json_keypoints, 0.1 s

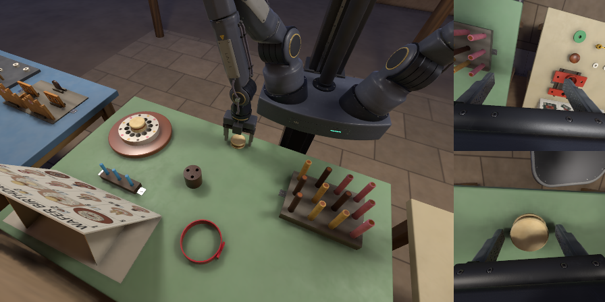R 254 -270 23, 0 0 -100, 0 100 0, 82. L 426 325 305, 0 0 -100, 0 100 0, 110. Base. Camera 813 -168 659, -61 -16 -78, -28 96 3
{"right": {"points": [253.8, -269.7, 142.6, 253.9, -320.7, 22.6, 254.0, -218.8, 22.6]}, "left": {"points": [425.8, 324.6, 424.9, 425.6, 389.5, 304.8, 425.6, 259.5, 304.9]}, "base": [0.0, 0.0, 0.000]}

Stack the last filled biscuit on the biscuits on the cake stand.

{"right": {"points": [252.8, -269.5, 142.5, 253.5, -307.2, 22.6, 253.6, -232.4, 22.4]}, "left": {"points": [425.8, 324.5, 424.9, 425.7, 389.4, 304.8, 425.8, 259.4, 304.9]}, "base": [0.3, 0.0, 0.000]}
